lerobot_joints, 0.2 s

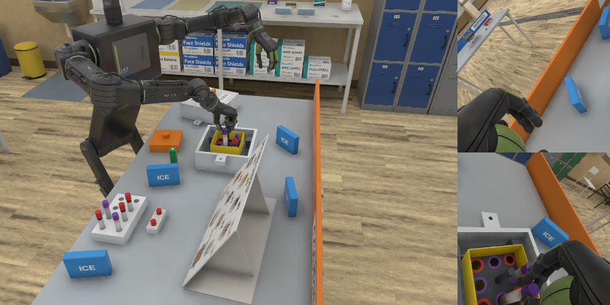R joints 90 16 -100 82 95 -42 -10, 512 72 153, 3 0 -100, 29 96 1, 10, tips 15 34 124, 24 59 125, 7 60 125, -10 43 56, -22 42 51. L joints 85 81 -67 111 77 -74 31, 468 390 295, 0 0 -100, -100 0 0, 30, tips 15 -24 125, 23 -69 126, 6 -69 125, -10 -40 66, -22 -39 59. Torso joints 468. Base. Camera 1288 -823 865, -53 63 -57, 77 64 -1
{"right_j1.pos": 89.5, "right_j2.pos": 16.1, "right_j3.pos": -100.0, "right_j4.pos": 82.0, "right_j5.pos": 95.3, "right_j6.pos": -42.5, "right_j7.pos": -10.2, "right_grip.pos": 11, "right_thumb_x.pos": 14.9, "right_thumb_y.pos": 34.3, "right_thumb_z.pos": 124.3, "right_index_x.pos": 23.8, "right_index_y.pos": 59.3, "right_index_z.pos": 125.0, "right_middle_x.pos": 6.7, "right_middle_y.pos": 59.6, "right_middle_z.pos": 125.4, "right_ring_x.pos": -10.1, "right_ring_y.pos": 42.7, "right_ring_z.pos": 55.9, "right_little_x.pos": -21.9, "right_little_y.pos": 41.8, "right_little_z.pos": 50.9, "left_j1.pos": 84.7, "left_j2.pos": 80.7, "left_j3.pos": -67.4, "left_j4.pos": 111.0, "left_j5.pos": 76.7, "left_j6.pos": -74.4, "left_j7.pos": 30.6, "left_grip.pos": 31, "left_thumb_x.pos": 15.0, "left_thumb_y.pos": -24.3, "left_thumb_z.pos": 124.6, "left_index_x.pos": 23.4, "left_index_y.pos": -69.1, "left_index_z.pos": 125.9, "left_middle_x.pos": 5.9, "left_middle_y.pos": -69.2, "left_middle_z.pos": 125.3, "left_ring_x.pos": -9.9, "left_ring_y.pos": -40.0, "left_ring_z.pos": 66.0, "left_little_x.pos": -21.6, "left_little_y.pos": -39.4, "left_little_z.pos": 59.4, "t1.pos": 468.4, "forward.pos": 0.0, "left.pos": 0.0, "turn_left.pos": 0.0}

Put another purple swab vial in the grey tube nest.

{"right_j1.pos": 88.9, "right_j2.pos": 15.9, "right_j3.pos": -100.3, "right_j4.pos": 81.6, "right_j5.pos": 94.9, "right_j6.pos": -42.0, "right_j7.pos": -10.4, "right_grip.pos": 0, "right_thumb_x.pos": 17.0, "right_thumb_y.pos": 45.3, "right_thumb_z.pos": 121.3, "right_index_x.pos": 22.7, "right_index_y.pos": 53.5, "right_index_z.pos": 123.1, "right_middle_x.pos": 6.4, "right_middle_y.pos": 53.8, "right_middle_z.pos": 123.2, "right_ring_x.pos": -10.6, "right_ring_y.pos": 42.2, "right_ring_z.pos": 56.2, "right_little_x.pos": -21.5, "right_little_y.pos": 41.8, "right_little_z.pos": 50.9, "left_j1.pos": 84.7, "left_j2.pos": 80.7, "left_j3.pos": -67.4, "left_j4.pos": 111.0, "left_j5.pos": 76.8, "left_j6.pos": -74.5, "left_j7.pos": 30.6, "left_grip.pos": 32, "left_thumb_x.pos": 15.1, "left_thumb_y.pos": -24.2, "left_thumb_z.pos": 124.6, "left_index_x.pos": 23.3, "left_index_y.pos": -69.1, "left_index_z.pos": 125.9, "left_middle_x.pos": 5.8, "left_middle_y.pos": -69.3, "left_middle_z.pos": 125.2, "left_ring_x.pos": -9.9, "left_ring_y.pos": -40.0, "left_ring_z.pos": 66.0, "left_little_x.pos": -21.7, "left_little_y.pos": -39.4, "left_little_z.pos": 59.0, "t1.pos": 468.3, "forward.pos": 0.0, "left.pos": -0.1, "turn_left.pos": 0.0}
